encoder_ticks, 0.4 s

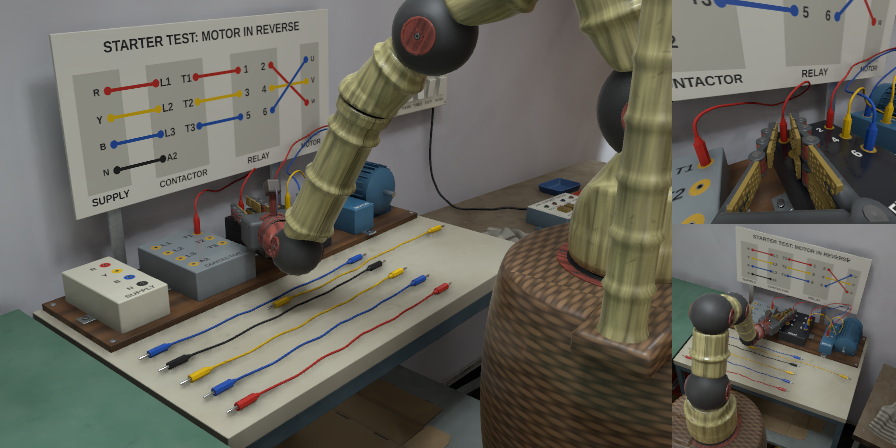R joints -11 24 92 37 39 -64 164, 779 -14 91, 91 -40 -7, -40 -92 -1, 19. Torso joints 310. Base. Camera -239 847 561, 63 -69 -35, -74 -67 -1
1923,2318,3091,2474,2491,1319,3915,19,310,0,0,2048

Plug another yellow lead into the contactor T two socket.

1903,2262,3120,2516,2509,1304,3911,19,310,0,0,2048
